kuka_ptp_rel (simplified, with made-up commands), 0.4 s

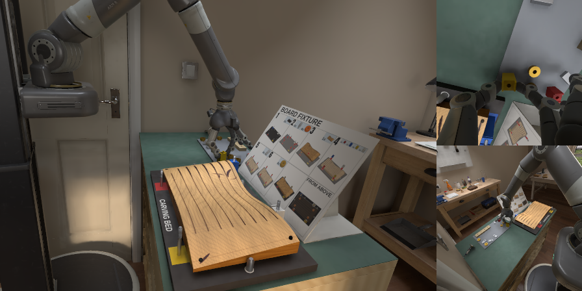R joints 32 44 17 104 -28 36 -18, 597 -169 58, 8 1 -100, 99 10 8, 25, tips 0 -27 176, 30 119 162, 0 22 178, -30 120 161. Torso joints 855. Base. Camera 71 -995 407, 49 81 -32, 87 -49 9

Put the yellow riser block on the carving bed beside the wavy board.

PTP_REL {A1 0.80, A2 -2.88, A3 1.03, A4 0.38, A5 0.37, A6 2.92, A7 -1.66}
GRIP(10.2)
SET_index({index_x 0.0, index_y -5.7, index_z 3.8})
SET_ring({ring_x 0.0, ring_y -6.9, ring_z 5.0})
